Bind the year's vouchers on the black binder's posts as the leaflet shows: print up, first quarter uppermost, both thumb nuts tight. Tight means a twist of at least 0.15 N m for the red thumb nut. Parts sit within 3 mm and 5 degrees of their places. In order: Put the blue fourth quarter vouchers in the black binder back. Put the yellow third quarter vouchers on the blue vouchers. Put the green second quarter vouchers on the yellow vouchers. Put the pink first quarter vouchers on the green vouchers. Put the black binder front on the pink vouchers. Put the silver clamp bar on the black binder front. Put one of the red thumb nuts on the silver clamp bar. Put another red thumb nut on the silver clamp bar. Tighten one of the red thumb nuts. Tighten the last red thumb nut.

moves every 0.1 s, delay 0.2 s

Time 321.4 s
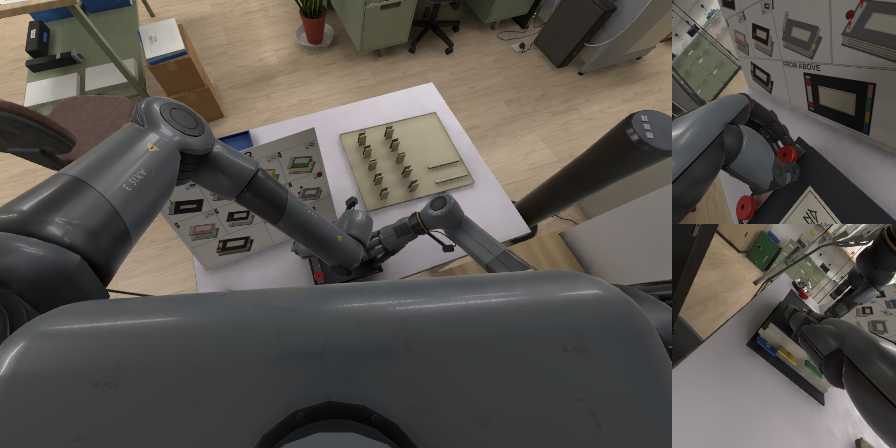C568 R537695306477597494408476470028t558603574i533643596m506653601r478645597e594610252 L485680304500600500600500496018t518468623i525433624m506435624r486457556e445574308 E496568

Rm498476520 L500500501m500497500
Ri500498503m498476520 Li500498500m500498500
Rm498475520 Lt500503500r500501502
Rm498475520 Lt500504500i500501500m500499500r500501505
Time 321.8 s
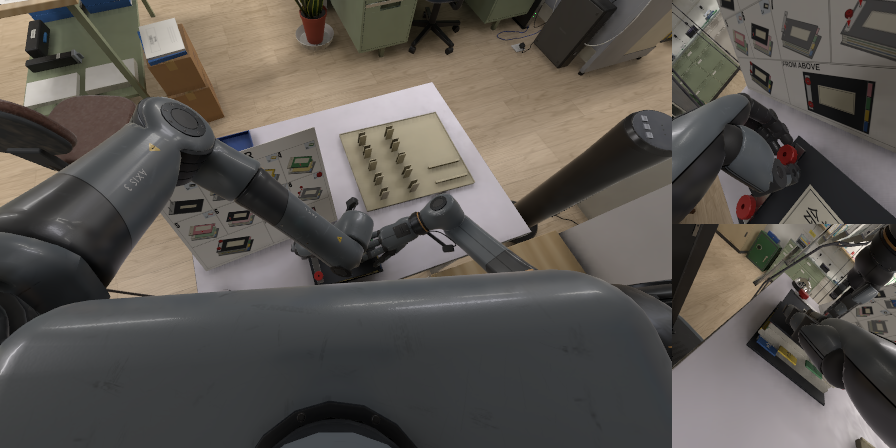C568 R537695306477597494408476470028t558603574i533643596m506653601r478645597e594610252 L485680304500600500600500495024t517471623i526430624m506432624r486457556e445574308 E496568

Rm498475520 Li500501500r500501505
Ri500499502m498476520 L500500501500499500500r500501505
Ri500499501m498476519 L500501501500482500500r500501505
Ri500498502m498476519 L500501502500459500500t499501500r500501505
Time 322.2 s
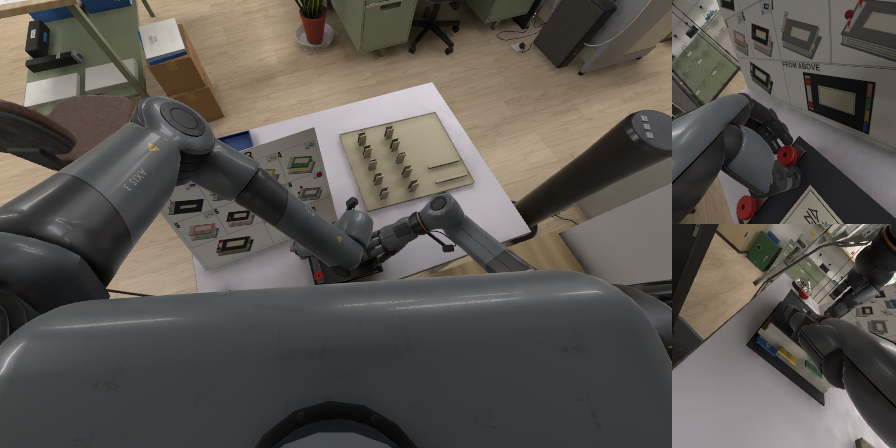C568 R537695306476597494408476470028t558603574i533643597m506653602r478645597e594610252 L485680304500600500600500496028t517475623i526430624m506431624r487459560e445574308 E496568

Rm498476519 L499501502500445500500
Ri500499501m498476519 L498500502499442500500
Rm498476519 L498500502499442500500e475509492
Rm498476519 L499500502499442500500
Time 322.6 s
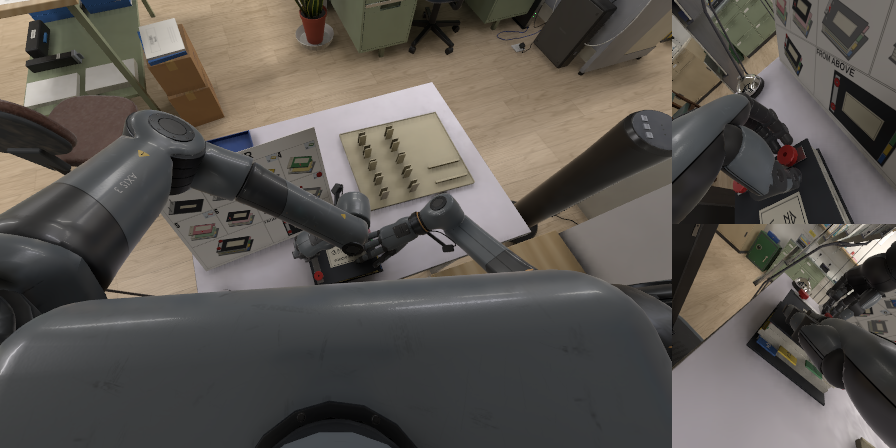C568 R536695306477597494408476470028t558603574i533643597m506653601r478645597e594610252 L485680304500600501589499546029t517476623i526430624m506430624r487460566e440578306 E496568

Ri500498502m498476520 L499500502500442500500
Rm498476520 L498501501500442500500e460504485
Rm498476520 L498501501500442500500
Rm498476520 L499500501500442500500
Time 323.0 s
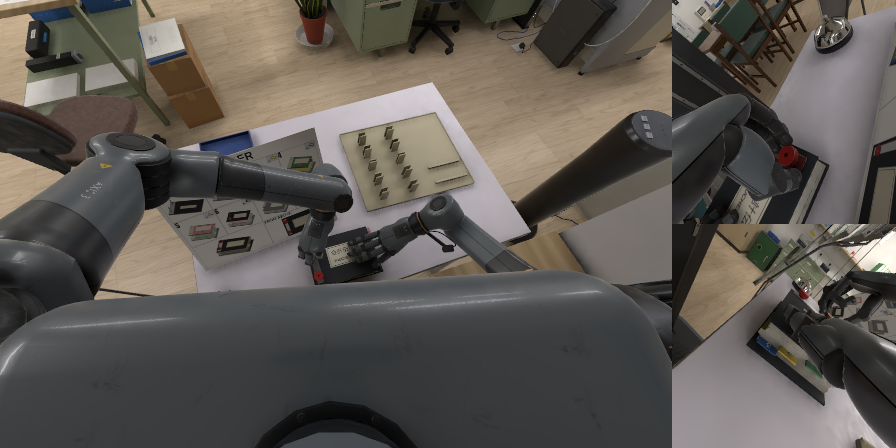C568 R536696306477597494408476470028t558603574i533643596m506653601r478645597e594610252 L484680305500600501520499598029t517476623i526430624m506430624r487460567e426582301 E496568

Rm498476520 L499500500500442499500e454498473
Rm498476520 L499500499500442499500
Rm498476520 L499500499500446500500t500497500i500504500m500504500
Rm498476520 L499500499501450500500e467506460
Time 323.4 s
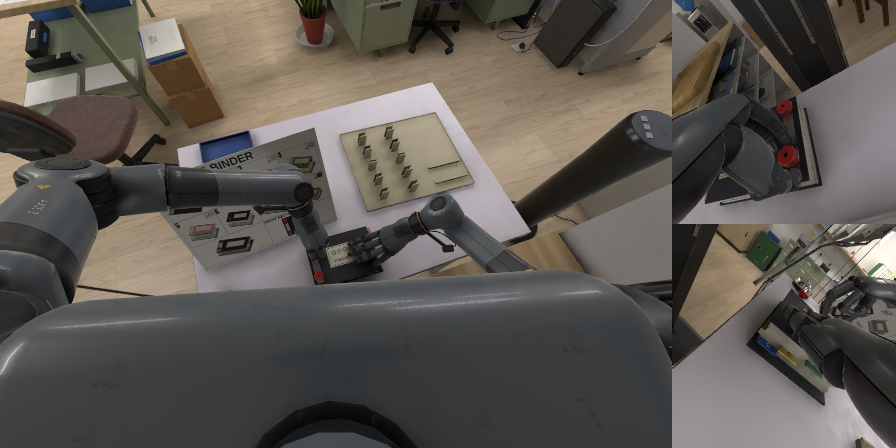C568 R537695306477597494408476470028t558603574i533643596m506653601r478645597e594610252 L484680305499600500437499578029t516476623i526430624m506430624r487460567e408582291 E496568

Rm498476520 L500500498501461499500m500504500
Rm498476520 L501499499501481498500t500497500i500499500m500499500
Rm498476520 Lt500497501
Rm498476520
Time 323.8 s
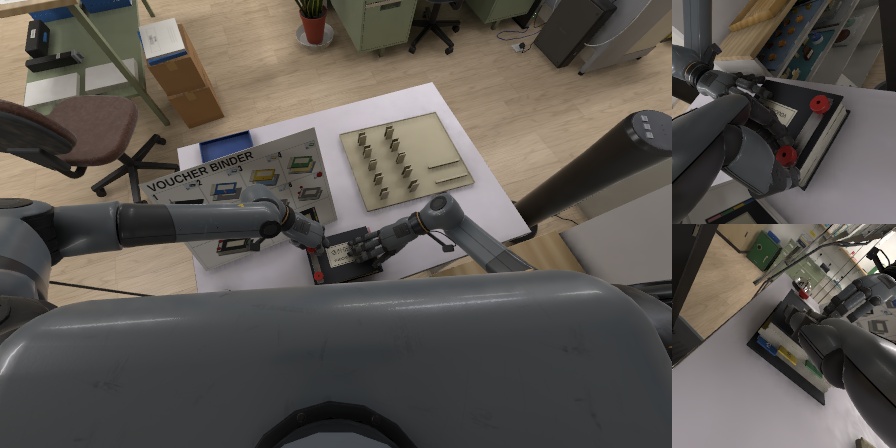C568 R537695306477597494408476470028t558603574i533643596m506653601r478645597e594610252 L483679304499600499401499515024t517473623i525433624m506433625r487460567e394584276 E496568

Rm498476520 L501501501500508500500t500497500e503499506
Ri500498503m498476520 L500501501500524500500t501495499i500504500m500503500
Rm498476520 L501500502500539500500t500498500i500501500m500501500
Rm498476520 L502500503500547500500i500505500m500504500
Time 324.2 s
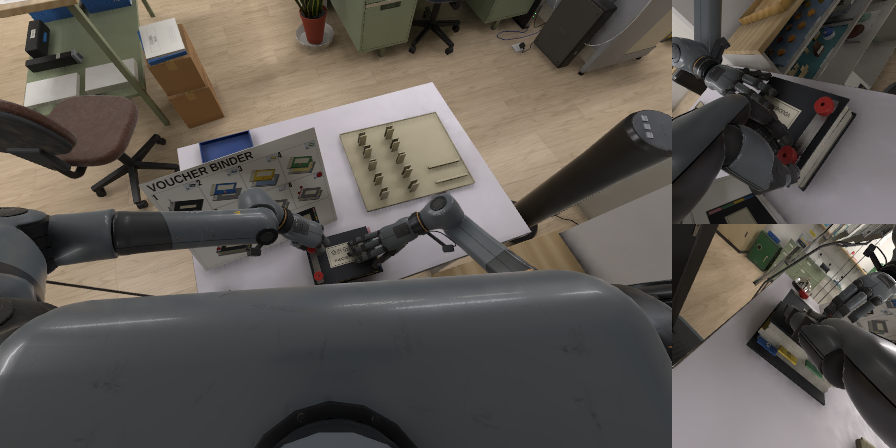C568 R537695306477597494408476470028t558603574i533643596m506653601r478645597e594610252 L483679304500600500401500516022t517471624i525431625m506432624r487460567e394584275 E496568

Ri500499501m498476520 L503500502499551500500t500495499i500503499m500502499
Rm498476520 L502500501499552500500t501484495i499509498m500507498r500500497
Rm498475521 L501500501499552500500t503474490i499513496m500510496
Ri500498502m498475521 L502500501499552500500t502478491i499511496m500509496r500500497
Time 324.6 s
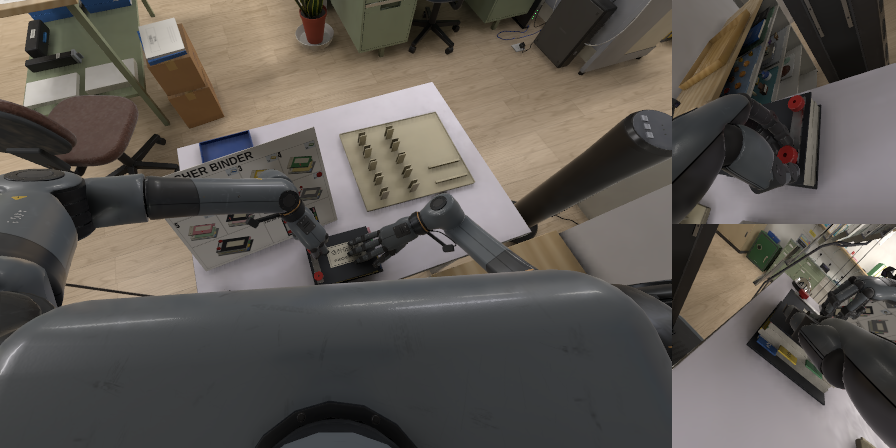C568 R537695306477597494408476470028t558603574i533643596m506653601r478645597e594610251 L484680304500600501432500573019t517469624i525433625m506435624r487460567e405582289 E496568

Rm498475521 L502500500500553501500t502479492i499511497m500509497r500500497e542497521
Ri499497503m498475521 L502500500500552501500t502481493m500508497r500500497
Rm498475521 L502499499500553501500
Rm498475520 L501500499500553500500t502482493i499510497r500500497e532493512
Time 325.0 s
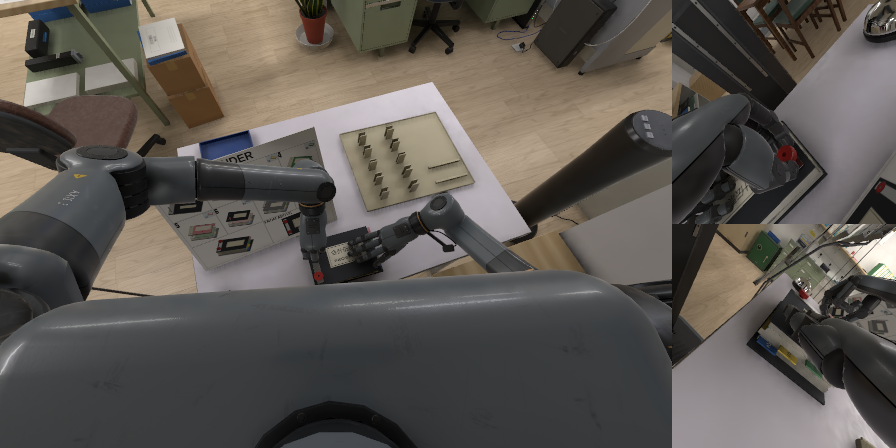C568 R537695306477597494408476470028t558603574i533643596m506653601r478645597e594610251 L484680305501600500503500600015t517467623i525435624m506436623r487460563e423583299 E496568

Rm498475520 L501500499500552500500t501483494m500507497
Rm498476520 L501500499501552501500t501484495i499509498m500506498r500499497
Rm498476520 L501500499501552501500t501484495i499508498
Rm498476520 L501500499500553500500t501485495m500505498r500499498
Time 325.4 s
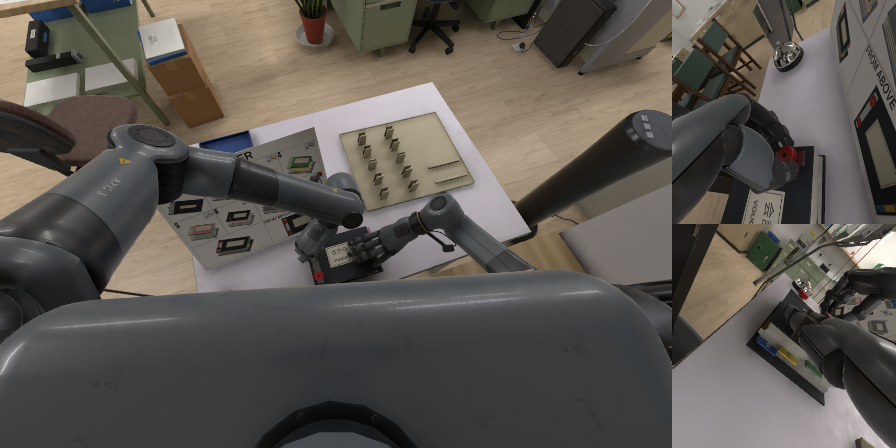C568 R536695306476597494408476470028t558603574i533643596m506653602r478645597e594610252 L484680304501600500573500568015t517467623i525435624m506437624r487460559e436580304 E496568

Rm498476520 L501500500500543500500r500499499
Rm498475520 L500500500500522500500t501486496i499508498m500505498r500499499
Rm498475520 L500500500t501489497i500506499m500504499r500499499
Rm498475520 Lt501491497m500503499
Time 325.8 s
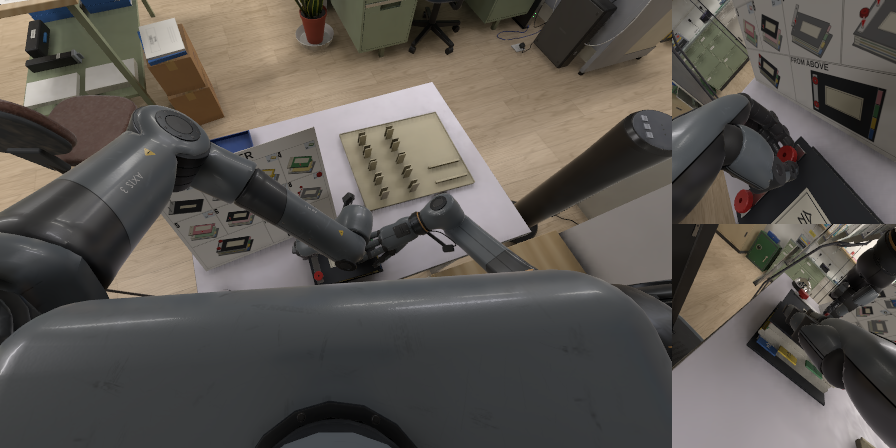C568 R536695306477597494408476470028t558603574i533643596m506653601r478645597e594610252 L485680304500600500600500501015t517467623i525434625m506436624r487458557e443576307 E496568

Rm498476519 Lt500492497i500505498
Rm498476519 Lt500495499i500503499m500502499
Rm498476519 Lt500499500i500501500m500501500
Rm498476519 Lt500501500i500499500m500499500
Rm498476519 Lt500501500i500498500m500498500
Rm498476519 Lt500502500i500498500m500497500
Ri500498502m498476519 Lt500502500i500497500m500497500
Rm498476519 Lt500506500i500496500m500495500r500501504
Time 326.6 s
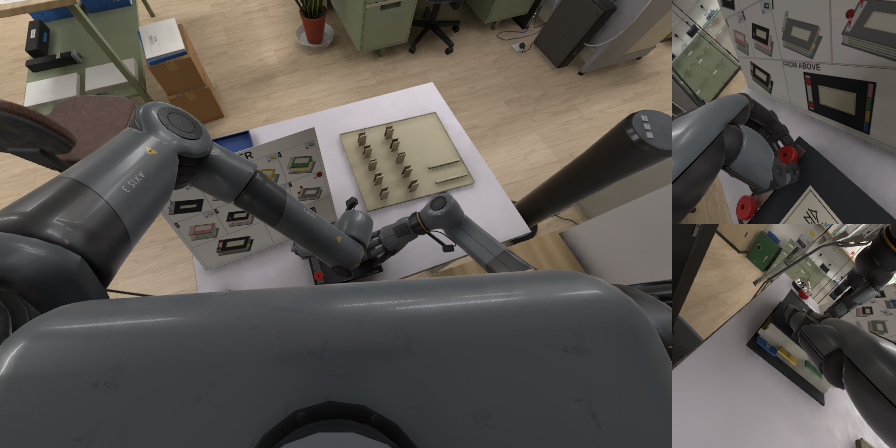C568 R536695306477597494408476470028t558603574i533642596m506653601r478645597e594610252 L485680304500600500600500496020t517469623i525432625m506434624r486457556e444575307 E496568

Rm498476519 Lt500506500i500497500m500497500r500502506
Ri499498503m498476520 Li500499500r500502508
Rm498476520 Li500501500
Rm498476520 Lr500500504
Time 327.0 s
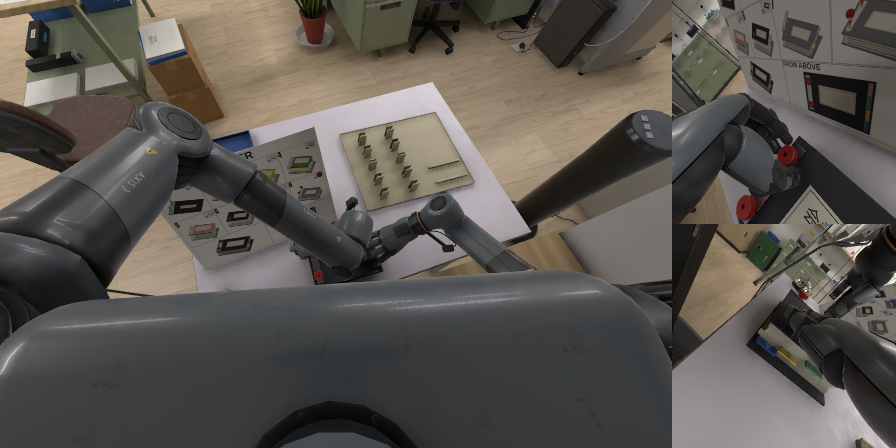C568 R536695306477597494408476470028t558603574i533642596m506653601r478645597e594610252 L485680304500600500600500496029t517475623i526428625m506430624r487459561e444575307 E496568

Rm498476520 Lr500500503
Rm498476520 L500500501500489500500
Rm498476520 L500501502500466500500e493507496
Ri500498502m498476520 L499501503500448500500
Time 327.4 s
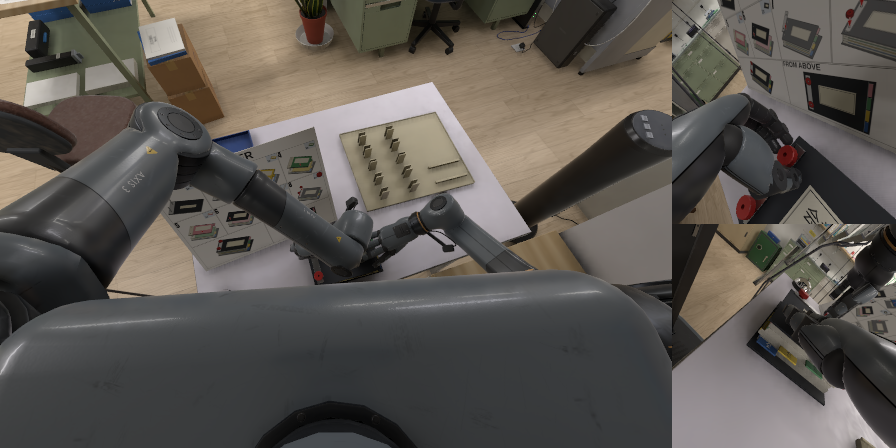C568 R537695306477597494408476470028t558603574i533643596m506653601r478645597e594610252 L485680304500600500600500498030t517476623i526430625m506430624r487460566e444575307 E496568

Rm498476520 L499500503500442500500
Rm498476520 L499500502499442500500
Rm498476520 L499501501499442500500
Rm498476520 L499501501500442500500e467506489
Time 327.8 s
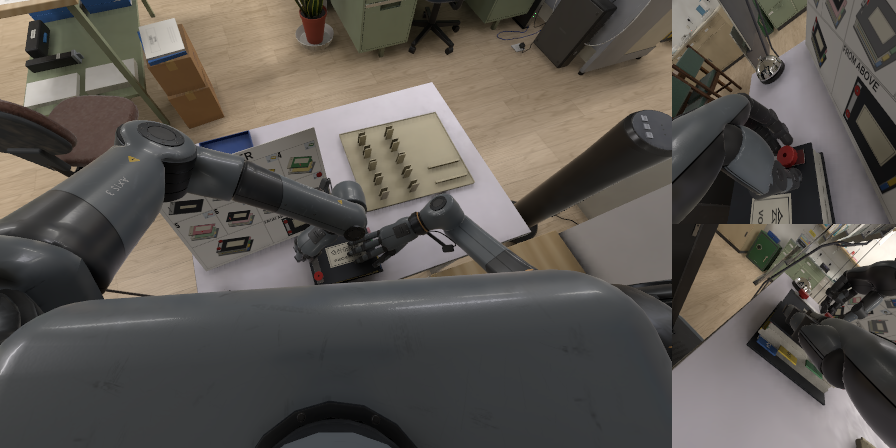C568 R536695306477597494408476470028t558603574i533643596m506653601r478645597e594610252 L485680304500600501573499568030t517476623i526430625m506430624r487460567e437580304 E496568

Rm498476520 L499500501500442500500
Ri499498503m498476520 L499500501499443500500
Rm498476520 L498500501500443500500e456501478
Rm498476520 L498500500500442500500
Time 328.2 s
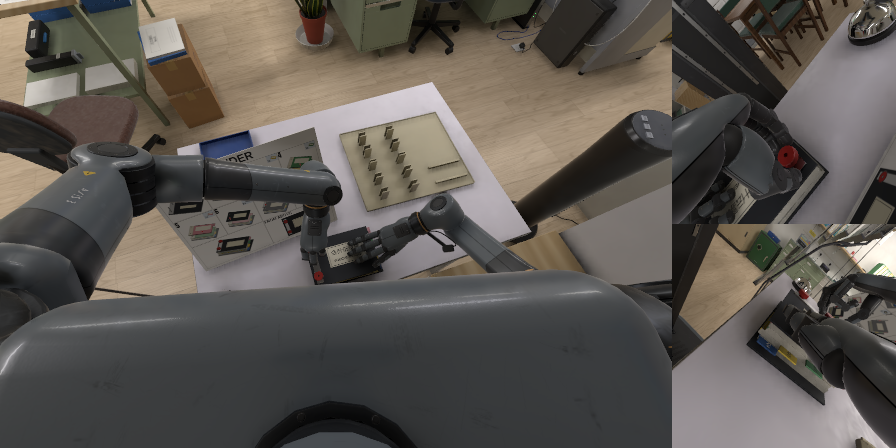C568 R536695306477597494408476470028t558603574i533643596m506653601r478645597e594610252 L484680305500600500494499600030t517476623i526430625m506430624r487460567e423583299 E496568

Ri499497504m498476520 L499500500500442499500
Ri499496504m498476520 L499500499501444499500t500496500i499506500m500504500
Ri499497503m498476520 L499500499501448500500
Ri499495505m498476520 L500500499501456499500t500496500i499506500m500504500
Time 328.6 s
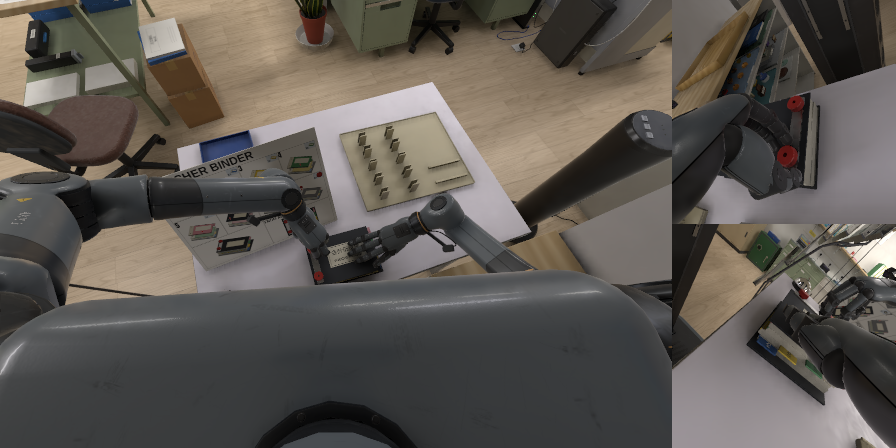C568 R537695306477597494408476470028t558603574i533643597m506653601r478645597e594610252 L483680305499600500419499559030t517476623i526430625m506430624r487460567e404583287 E496568

Ri500498501m498476520 L501499499501475498500t500496500i500501499m500504500e486502479
Ri499498502m498476520 Lm500499500
Rm498477519 L501500502500499500500t500501500i500503500m500501500
Rm498477519 L500501501500504500500t500494498i499507499m500504498r500500499
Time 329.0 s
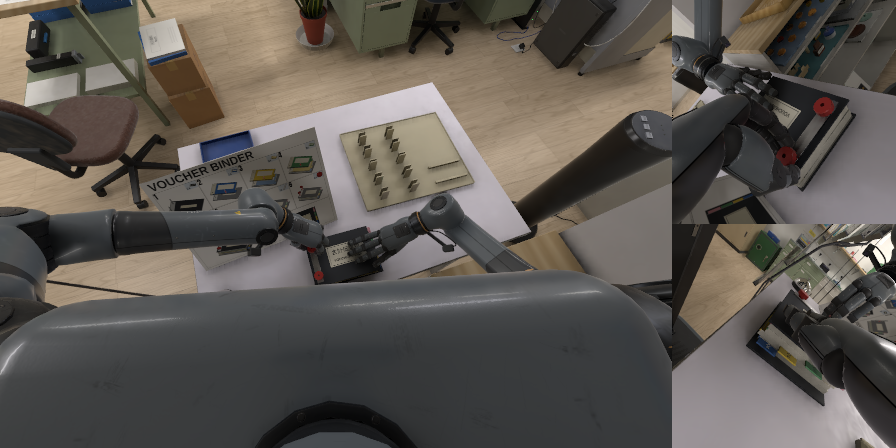C568 R537695306477597494408476470027t558603574i533642597m506652602r478645597e594610252 L483679304500600500401500511021t517471623i525434625m506433625r487460567e394584275 E496568

Rm498476520 L500501501500520500500t501484495i499512498m500509497r500500497
Rm498476520 L500501502500535500500t503475491i499516495m500513495
Rm498476519 L501501503500545500500r500500497
Rm498476519 L502500503500550500500i499515495r500500497
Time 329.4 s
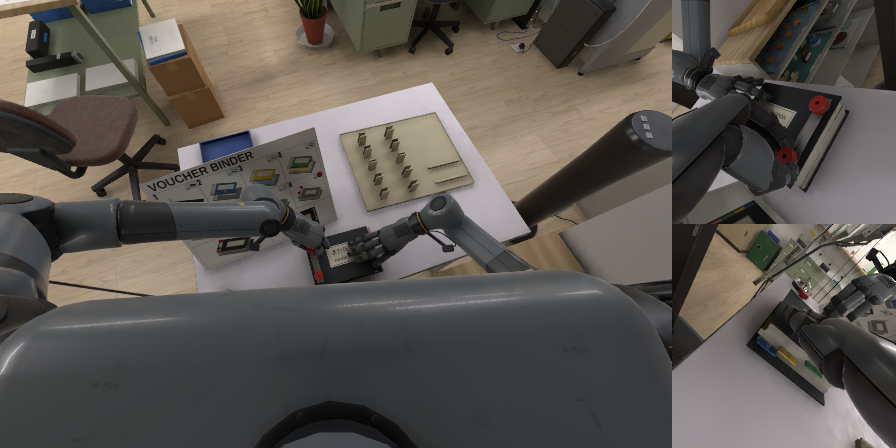C568 R537695306477597494408476470028t558603574i533643596m506653602r478645597e594610252 L483680304500600500405500530016t517468623i525436625m506435624r487460565e395582279 E496568

Rm498476519 L502500502499552500500t502479492i499514495r500500497
Rm498477519 L502500502499553500500t501481494i499513496m500509497r500500497
Rm498477519 L502500502499553500500t501483494i499512496m500508497r500500497
Rm498477519 L503501501500552500500t501485495i499511497m500507498e542499521
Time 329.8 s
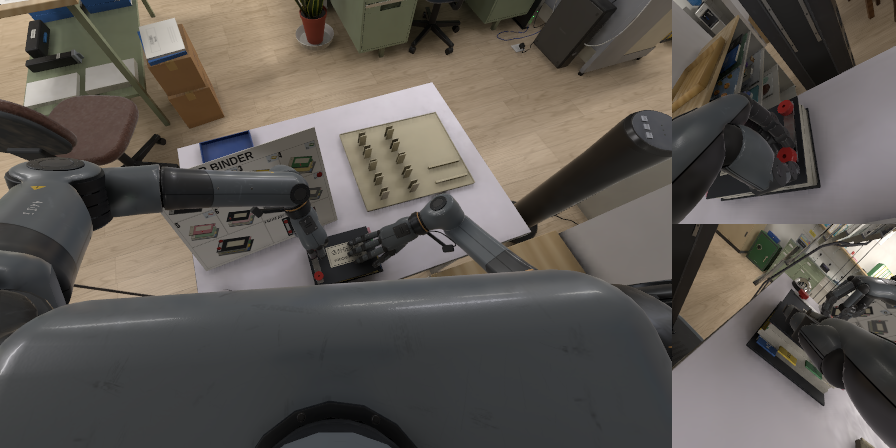C568 R537695306477597494408476470028t558603574i533643596m506653602r478645597e594610252 L484680305500600500450500587015t517468623i525437625m506436624r487460561e409582292 E496568

Rm498477519 L503501501500552500500t501487496i499510497r500499497
Rm498477519 L503501501500553500500t501488496i499509497m500506498
Rm498477519 L503501500500553500500t501489497e535495512
Rm498477519 L503501500500553500500m500505498r500499499
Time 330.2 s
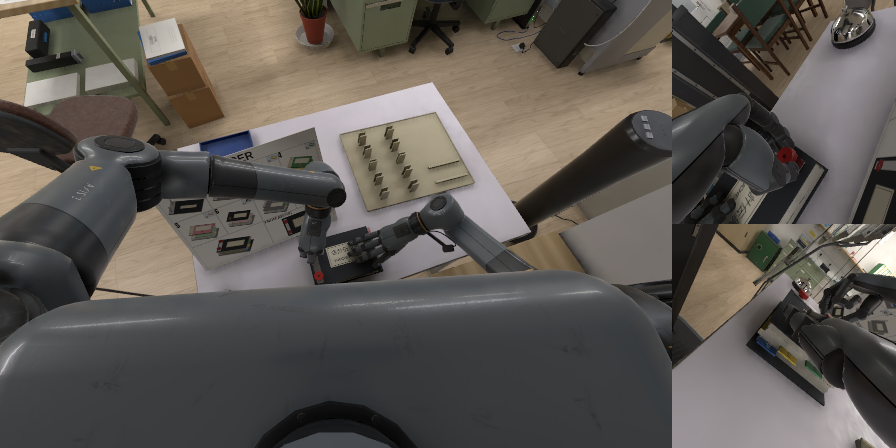C568 R537695306477597494408476470028t558603574i533643596m506653601r478645597e594610252 L484680305501600500526500596016t517468623i525437625m506436624r487459558e426582301 E496568

Rm498477519 L502501500500553500500
Ri499498502m498477519 L502501499500552500500t500487497m500506498r500499499
Rm498477519 L503501499501553500500e522487508
Rm498477519 L502501499500548500500
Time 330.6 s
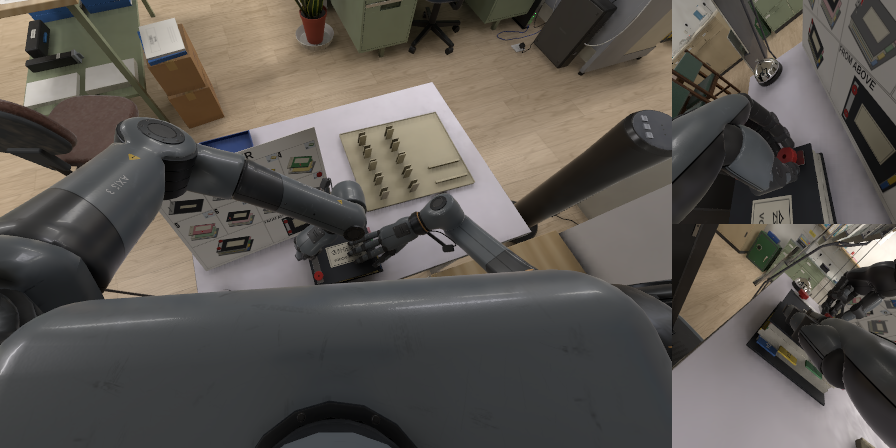C568 R536695306477597494408476470028t558603574i533643596m506653601r478645597e594610252 L484680304501600500587500549016t517469623i525437625m506436624r487458557e438579305 E496568

Rm498478519 L502501499500528500500
Ri499498503m498478519 L502501499500510500500t501489496m500506498
Rm498478520 Lt501490497i499508498m500505498
Rm498477520 Lt501491497
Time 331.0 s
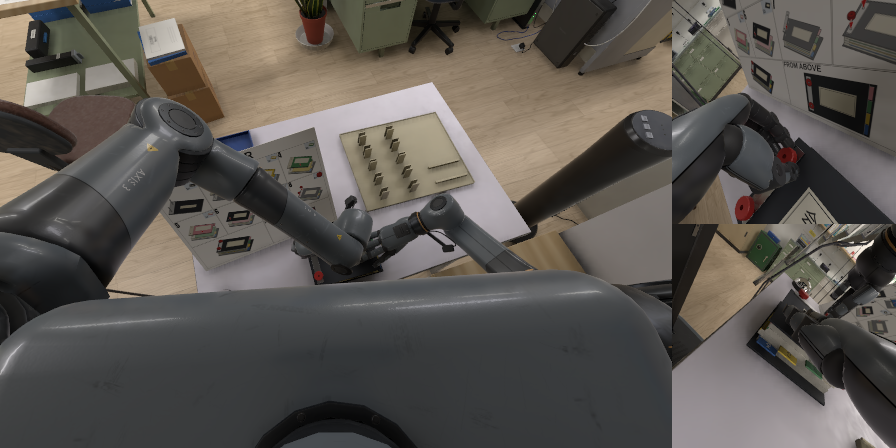C568 R537695306477597494408476470028t558603574i533643596m506653601r478645597e594610252 L485680304500600500600500497016t517468623i525437625m506435624r486458556e444574308 E496568

Rm498477520 Lt501494498i500505499m500503499
Rm498476520 Lt500498500i500502500m500501500
Rm498476520 Lt500501500i500500499m500499500
Rm498476519 Lt500501500i500499499m500499500
Rm498477519 Lt500502500i500498500m500498500
Ri499498502m498479518 Lt500503500i500498500m500498500
Rm498478518 Lt500506500i500496500m500495500r500501502
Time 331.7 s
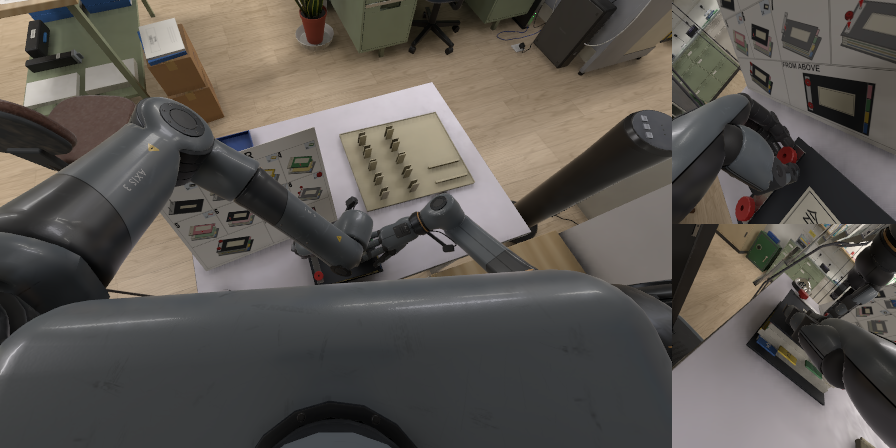C568 R537695306476597494408476470028t558603574i533643597m506653602r478645597e594610252 L485680304500600500600500496019t517470623i525434625m506433625r486458556e445574308 E496568

Rm498478518 Li500496500r500501505
Rm498478519 Li500496500m500498500r500502508
Rm498478519 Li500499500m500501500
Rm498477519 Lr500501505
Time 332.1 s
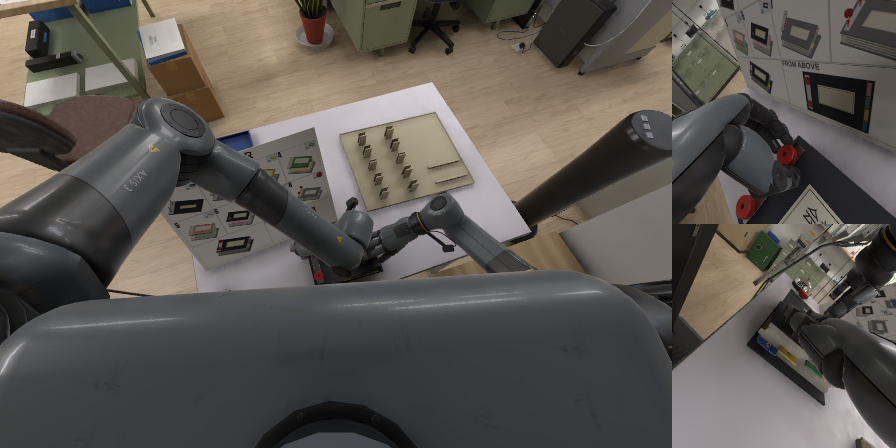C568 R537695306477597494408476470028t558603574i533643596m506653601r478645597e594610252 L485680304500600500600500496029t517475623i526430625m506429625r487459559e445574308 E496568

Rm498477519 Lm500501500r500500503
Rm498477519 L500500501500494500500i500501500
Rm498477519 L499500502500473500500
Rm498477519 L499501502500452501500t500501501
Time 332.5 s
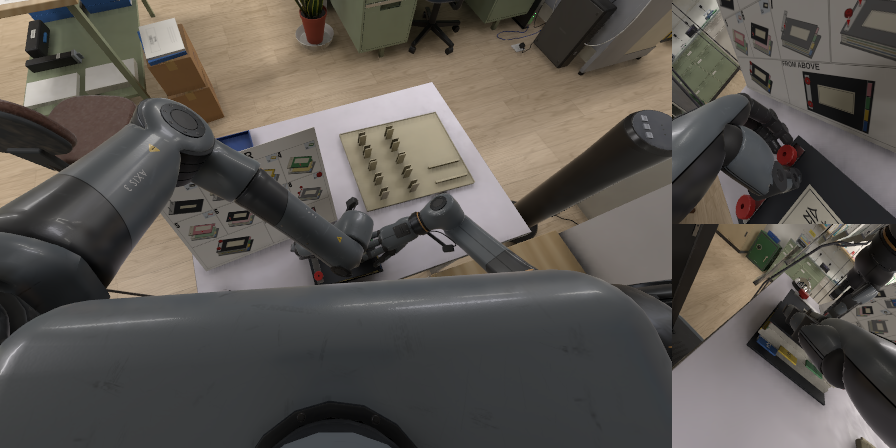C568 R537695306477597494408476470028t558603574i533643596m506653601r478645597e594610252 L485680304500600500600500497029t517476623i526429625m506430625r487460566e445574308 E496568

Rm498477519 L499501502499444501500
Rm498477519 L499501502499442500500
Ri499498503m498477519 L498500502500442500500e472507492
Ri499498503m498477519 L498500502500442500500
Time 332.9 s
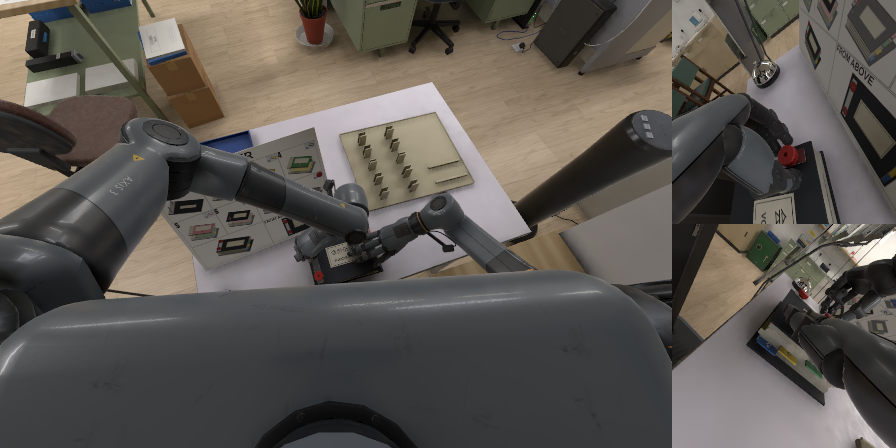C568 R536695306477597494408476470028t558603574i533643596m506653601r478645597e594610252 L485680304500600500578500563030t517477624i526430625m506430625r487460566e439579305 E496568

Rm498477519 L499500502500442500500
Rm498477519 L499501501500442500500e458503483
Ri499497503m498477519 L499500501500443500500
Rm498477519 L498500501500442500500
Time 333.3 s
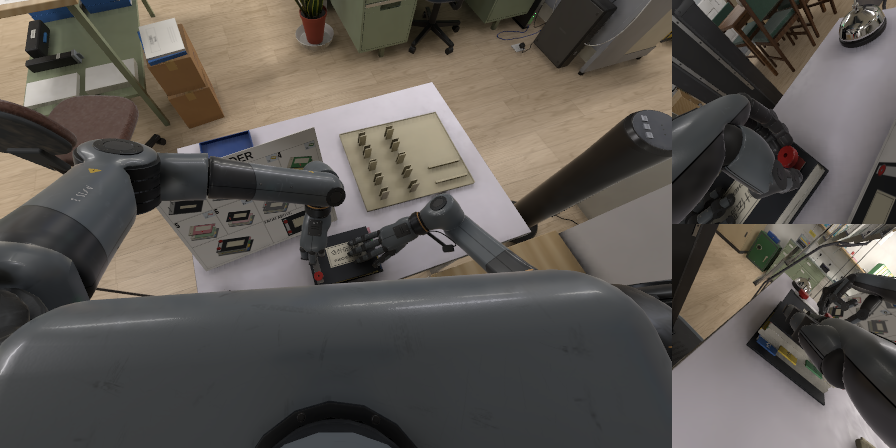C568 R537695306477597494408476470028t558603574i533643597m506653601r478645597e594610252 L484680305499600500500500600030t517477624i526430625m506430625r487460566e425582300 E496568

Ri499497503m498477519 L498500500501442499500e454498471
Ri499498502m498477519 L499500499501443499500t500495500i500504500m500503500
Ri499498502m498477519 L500500499501447499500t500493500i499506500m500505500
Ri499498502m498478519 L500500498501452499500m500505500e470511455
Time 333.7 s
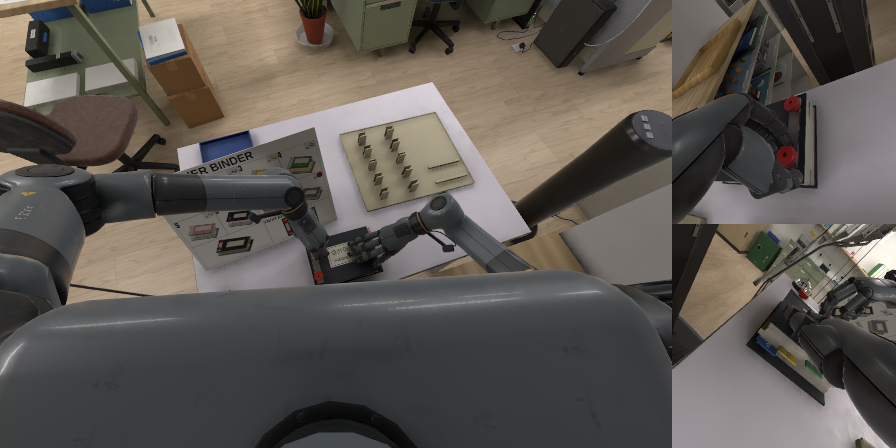C568 R537695306477597494408476470028t558603574i533643597m506653601r478645597e594610252 L483680305499600500423499564030t517477624i526430625m506430625r487460566e406582289 E496568

Ri499498502m498478519 L501499499500470499500t500495500i500500499m500505500
Rm498477519 L501499500501489499500t500495498i500503499m500502499
Rm498477519 Lt501490496i500506498m500505497r500500498
Ri499498503m498477519 L500500501500502500500t501485495i499509498m500507496r500500497
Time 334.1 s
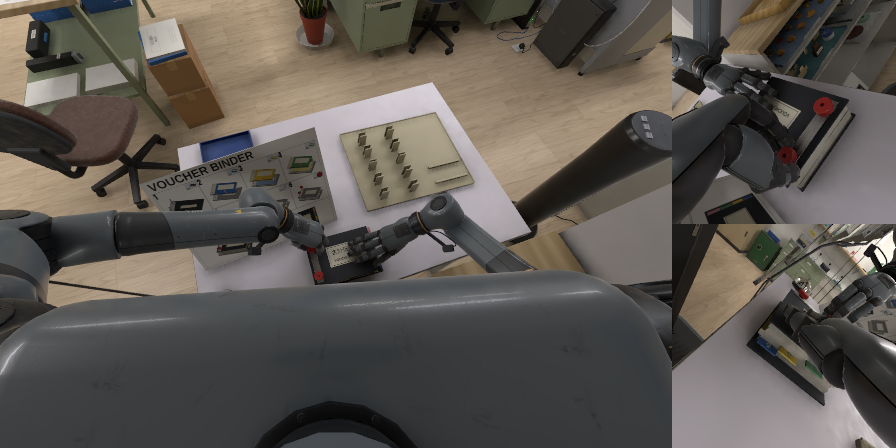C568 R537695306477597494408476470028t558603574i533643596m506653601r478645597e594610252 L483680305500600499401500511019t517470624i525434625m506434625r487460566e394585274 E496568

Rm498477519 L500500501500516500500t502483494i499509497m500509496
Rm498477519 L501500502500533500500t501486495i499508498m500508497r500500497
Rm498477518 L502500503500544499500t502483494i499510497m500509496r500500497
Ri499498502m498478518 L502500502500549499500t502481493i499511497m500510496
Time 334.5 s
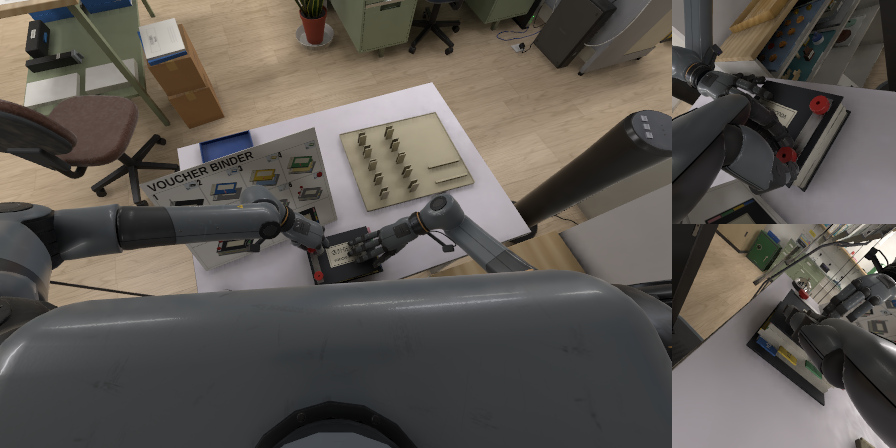C568 R537695306477597494408476470028t558603574i533643597m506653602r478645597e594610252 L483680304500600500404500527016t517467623i525436624m506435624r487460563e395584276 E496568

Rm498478518 L502500502500551500500t502478492i499512497m500511496r500500497
Ri499498502m498478519 L502500502499553500500
Ri499498502m498478519 L503500501499553500500i499512496r500499497
Ri499498502m498478519 L503500501500553500500t502479492i499511496m500510496
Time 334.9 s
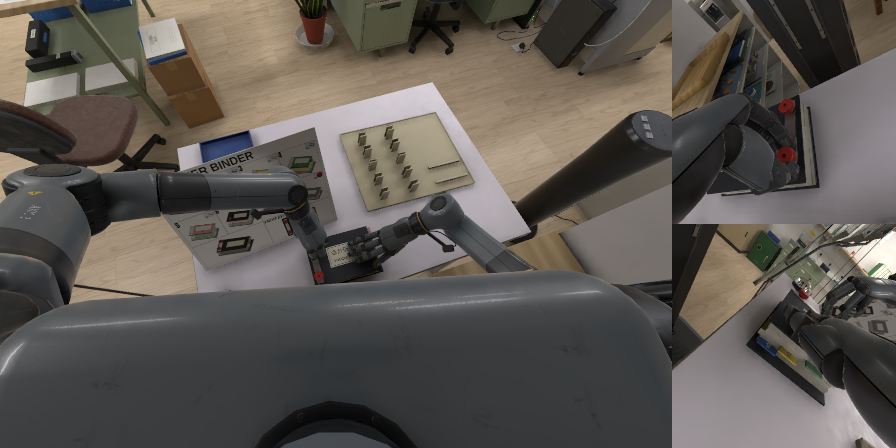C568 R537695306477597494408476470028t558603574i533643596m506653601r478645597e594610252 L484680305500600501447500585015t517468623i525436624m506436624r487460560e407583290 E496568

Rm498477519 L503500501500552500500t501481493i499510497m500509497r500499498e541497520
Rm498477519 L503500500500552501500t501482494i499509497m500508497r500499499
Rm498477519 L503500500500553501500t501483494m500507497r500499499
Ri499497503m498477519 L503500500500553500500t501484495i499508497r500499499
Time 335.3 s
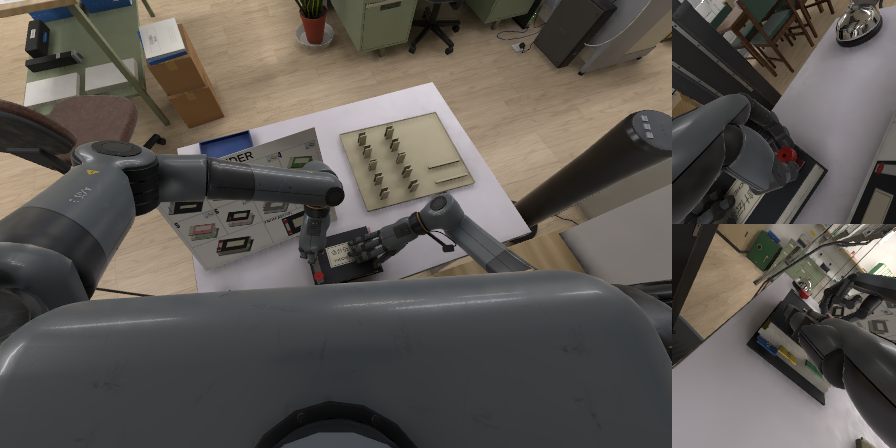C568 R537695306477597494408476470028t558603574i533643596m506653601r478645597e594610252 L484680305501600500523500597015t517468623i525436624m506436624r487458557e424583299 E496568

Rm498477519 L502501499500553500500t500485495m500507497e527490510
Rm498477519 L502500499500553500500
Ri499497504m498477519 L502500499500553500500
Rm498477519 L502500498500550500500t501483494i499509497m500508497
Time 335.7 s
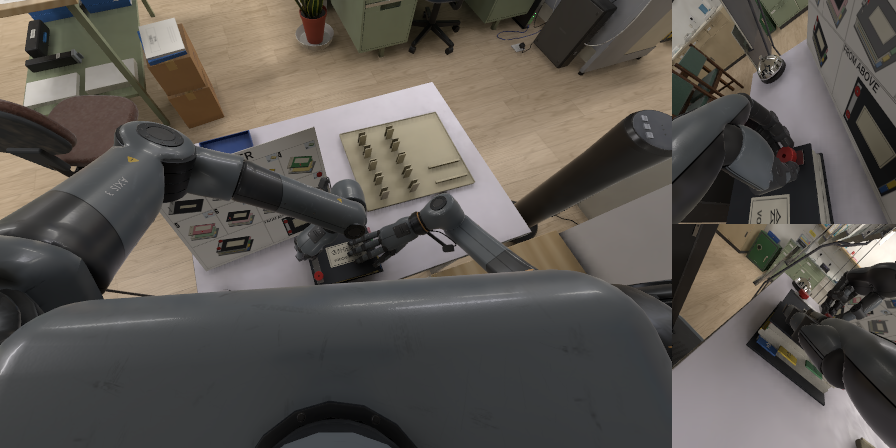C568 R537695306477597494408476470028t558603574i533642596m506653601r478645597e594610252 L485680305500600500585500552016t517468623i525436624m506435624r486457556e437580304 E496568

Ri499497504m498477519 L501500498500533500500
Rm498477519 L501500499500513500500t502482494i499510498m500509497
Rm498477519 Li499511497
Rm498477519
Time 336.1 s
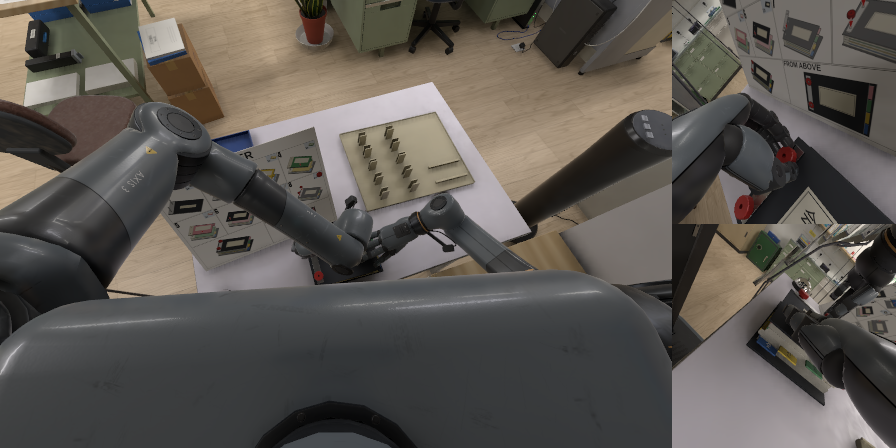C568 R537695306477597494408476470028t558603574i533643597m506653601r478645597e594610252 L485680304500600500600500497016t517467623i525436624m506435624r486457556e443575307 E496568

Rm498477519 Lt501486495i499509497m500508497
Rm498477519 Lt500494498i500503499m500503499
Ri499498503m498477519 Lt500501500i500499500m500499500
Rm498477519 L501501499t500501500i500499500
Ri499498503m498477519 Lt500502500i500498500m500498500
Ri499497503m498477519 Lt500502500i500498500m500498500
Rm498477519 Lt500504500i500496500m500496500
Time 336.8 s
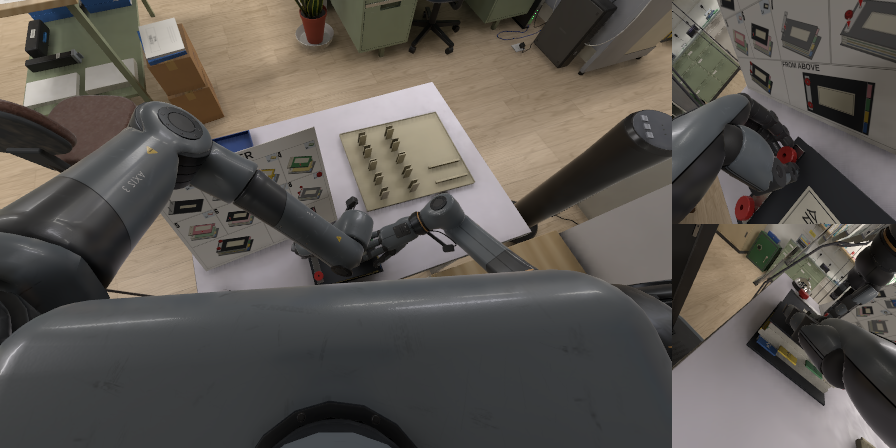C568 R537695306477597494408476470028t558603574i533643597m506653601r478645597e594610252 L485680304500600500600500496019t517469623i525434625m506433625r486457556e444575307 E496568

Ri499498502m498478520
Rm498478519 Lm500499500
Ri499497502m498477520 Lt500503500i500499500r500501504
Rm498477519 Li500501500r500501505
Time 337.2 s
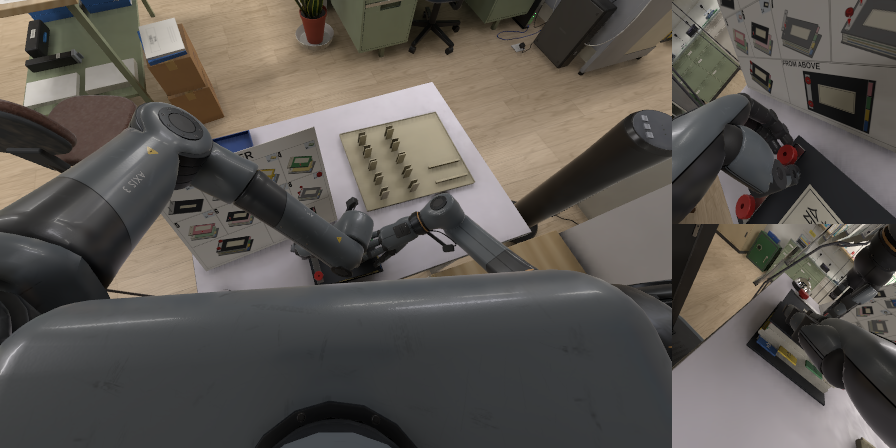C568 R537695306477597494408476470028t558603574i533643596m506653601r478645597e594610252 L485680304500600500600500496026t517472623i526430625m506430625r486457556e444575307 E496568

Ri499497503m498477519 Lt500503501i500501500r500501505
Ri499498502m498477519 L500500501500497500500r500501506
Ri499499502m498478519 L500500502500478500500r500501505
Ri499498503m498478519 L499501503500455500500r500501504
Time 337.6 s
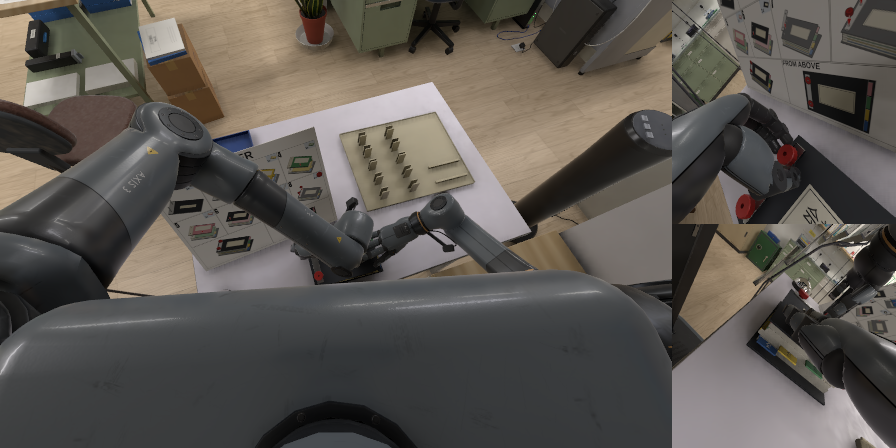C568 R537695306477597494408476470028t558603574i533642596m506653601r478645597e594610252 L485680304500600500600500496028t517475623i526430625m506430625r487458561e444575307 E496568

Ri499498503m498478519 L498501502499444500500
Ri499497503m498478519 L499500502499443500500r500500501e480510492
Ri499497503m498478519 L499500502500442501500
Ri499497503m498478519 L499500501500442500500
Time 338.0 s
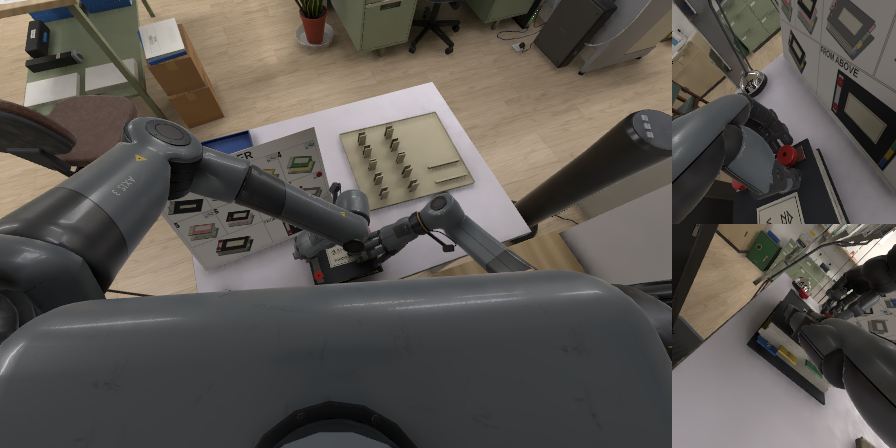C568 R536695306477597494408476470028t558603574i533643596m506653601r478645597e594610252 L485680304501600500587499550029t517476624i526430625m506430625r487460566e438580304 E496568

Ri499497504m498478519 L499500501500442500500e463506487
Ri499497504m498478519 L498500502500443500500
Ri499497504m498477519 L498500501500442499500
Ri499497504m498477519 L498501500500442499500e454500475
